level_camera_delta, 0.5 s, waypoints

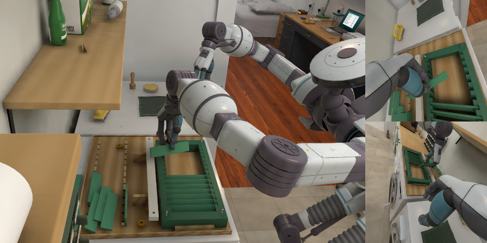R 132 629 1485, 0 100 0, -48 0 -88, 56, tips 21 19 153, 34 96 154, 9 96 155. L 7 699 1102, 8 93 -36, 51 -35 -79, 0, tips 21 -48 153, 29 -68 154, 6 -69 154. Base. Camera 825, 3 48 88, 100 -7 0

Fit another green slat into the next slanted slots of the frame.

R500500500t500500500 L558519493489538486499t502478491i500515494m501508497 B500500500
